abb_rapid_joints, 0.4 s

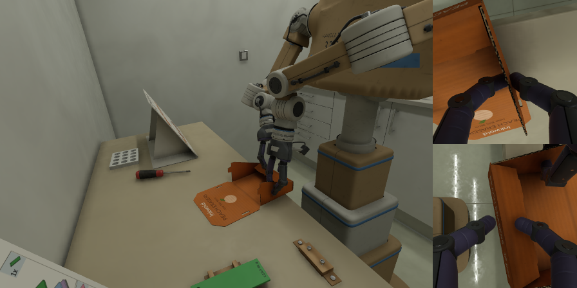R joints 23 13 -40 96 -64 -45 114, 349 -9 901, 21 56 -80, 98 -10 19, 21, tips 0 -19 146, 0 19 146. L joints 78 -6 -111 72 -71 -23 72, 415 74 895, 28 10 -96, 12 98 14, 0, tips 0 12 145, 0 -1 145. Torso joints 627. Base. Camera 727 529 1287, -30 -87 -40, -93 36 -10
T_ROB_R: MoveAbsJ [22.7,13.4,-39.8,96.2,-63.8,-45.0,114.3], vmax, fine, tool0;
T_ROB_R: g_MoveTo 20.9;
T_ROB_R: Set_thumb [0.0,-18.5,145.8];
T_ROB_R: Set_index [0.0,19.0,146.3];
T_ROB_L: MoveAbsJ [77.7,-5.8,-110.7,71.8,-70.6,-23.0,71.6], vmax, fine, tool0;
T_ROB_L: g_MoveTo 0.0;
T_ROB_L: Set_thumb [0.0,11.9,144.6];
T_ROB_L: Set_index [0.0,-0.7,144.9];
Set_torso [627.2];
Set_base [0.0,0.0,0.0];

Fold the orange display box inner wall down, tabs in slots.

T_ROB_R: MoveAbsJ [17.8,17.0,-41.2,105.1,-55.1,-48.6,107.3], vmax, fine, tool0;
T_ROB_R: g_MoveTo 23.5;
T_ROB_R: Set_thumb [0.0,-20.0,146.4];
T_ROB_R: Set_index [0.0,20.3,147.0];
T_ROB_L: MoveAbsJ [77.6,-5.7,-110.8,71.9,-70.6,-23.0,71.5], vmax, fine, tool0;
T_ROB_L: Set_thumb [0.0,-6.8,135.5];
T_ROB_L: Set_index [0.0,26.1,127.6];
